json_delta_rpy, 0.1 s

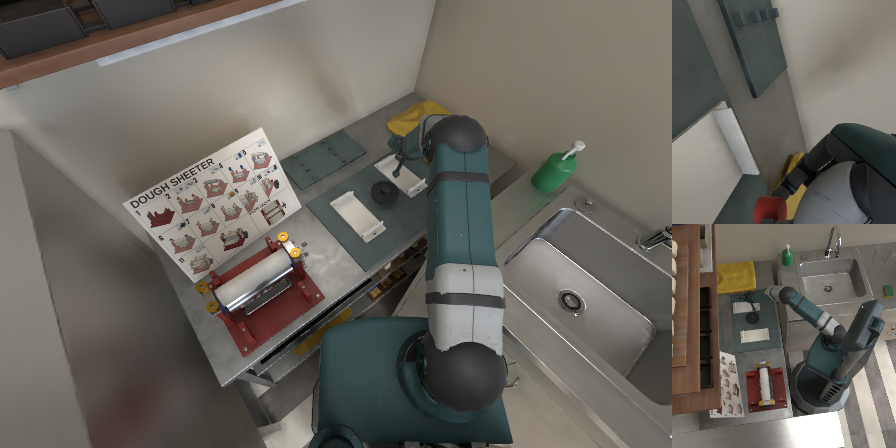R 795 -66 84, 33 -48 -81, 83 55 1, 8, tips 15 30 124, 16 62 126, 7 44 63. Base. Camera 9 174 856, 53 1 -85, 1 -100 0

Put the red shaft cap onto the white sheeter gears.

{"arm": {"position": {"x": -23.8, "y": -1.0, "z": -0.1}, "rotation": {"roll": -0.1, "pitch": 0.1, "yaw": -0.4}, "grip": 0.00}}
